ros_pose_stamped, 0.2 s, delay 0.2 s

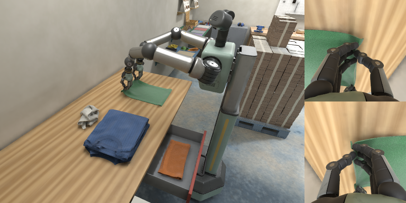R 702 -89 925, 20 0 -98, -98 -3 -20, 1, tips 0 -7 144, 23 2 144, 0 12 148, -23 3 144. L 698 107 923, 21 0 -98, 98 2 21, 0, tips 0 5 143, 23 -1 144, 0 -13 148, -23 0 144. Base. Camera 10 1190 1635, 32 -77 -55, -92 -40 3
right_pose: {position: {x: 0.7020, y: -0.0891, z: 0.9250}, orientation: {x: -0.713, y: 0.694, z: -0.074, w: 0.070}}
right_gripper: {position: 0.0011}
right_thumb: {thumb_x: 0.0000, thumb_y: -0.0068, thumb_z: 0.1436}
right_index: {index_x: 0.0230, index_y: 0.0024, index_z: 0.1436}
right_middle: {middle_x: 0.0000, middle_y: 0.0119, middle_z: 0.1477}
right_ring: {ring_x: -0.0230, ring_y: 0.0026, ring_z: 0.1436}
left_pose: {position: {x: 0.6980, y: 0.1067, z: 0.9231}, orientation: {x: 0.697, y: 0.710, z: 0.072, w: 0.074}}
left_gripper: {position: 0.0000}
left_thumb: {thumb_x: 0.0000, thumb_y: 0.0050, thumb_z: 0.1434}
left_index: {index_x: 0.0230, index_y: -0.0010, index_z: 0.1436}
left_middle: {middle_x: 0.0000, middle_y: -0.0126, middle_z: 0.1485}
left_ring: {ring_x: -0.0230, ring_y: -0.0004, ring_z: 0.1438}
base: {forward: 0.0000, left: 0.0000, turn_left: 0.000}

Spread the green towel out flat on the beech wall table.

right_pose: {position: {x: 0.7041, y: -0.0896, z: 0.9240}, orientation: {x: -0.713, y: 0.694, z: -0.075, w: 0.070}}
right_gripper: {position: 0.0000}
right_thumb: {thumb_x: 0.0000, thumb_y: 0.0020, thumb_z: 0.1392}
right_index: {index_x: 0.0230, index_y: 0.0023, index_z: 0.1435}
right_middle: {middle_x: 0.0000, middle_y: 0.0011, middle_z: 0.1441}
right_ring: {ring_x: -0.0230, ring_y: 0.0028, ring_z: 0.1443}
left_pose: {position: {x: 0.7001, y: 0.1076, z: 0.9220}, orientation: {x: 0.697, y: 0.710, z: 0.072, w: 0.073}}
left_thumb: {thumb_x: 0.0000, thumb_y: -0.0028, thumb_z: 0.1392}
left_index: {index_x: 0.0230, index_y: -0.0011, index_z: 0.1435}
left_middle: {middle_x: 0.0000, middle_y: -0.0001, middle_z: 0.1439}
left_ring: {ring_x: -0.0230, ring_y: -0.0008, ring_z: 0.1435}
base: {forward: 0.0001, left: 0.0000, turn_left: 0.000}
